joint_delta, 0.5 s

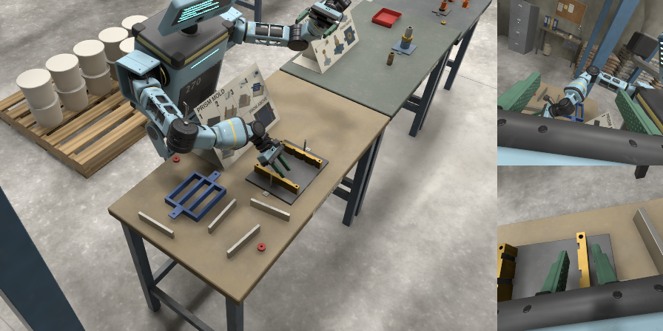R joints 104 26 -110 99 -145 61 91, 603 -95 955, 72 6 -69, 8 -100 0, 34. L joints 92 36 -21 81 -53 83 -24, 493 195 1413, 0 -100 -7, -99 -1 15, 110. Torso joints 484. Base. Camera 1203 -1174 2278, -40 56 -73, 80 59 1

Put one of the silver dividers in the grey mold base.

R517652461488515336379500 L501500500499500501500500 B500500500
